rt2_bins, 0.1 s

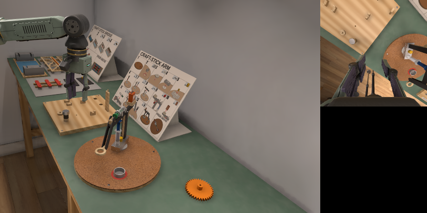R 587 45 162, 0 -2 -100, 36 -93 2, 43. Base. Camera 82 -665 560, 74 51 -44, 61 -78 13

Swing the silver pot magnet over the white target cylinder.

0 130 142 118 129 128 128 163 128 128 128
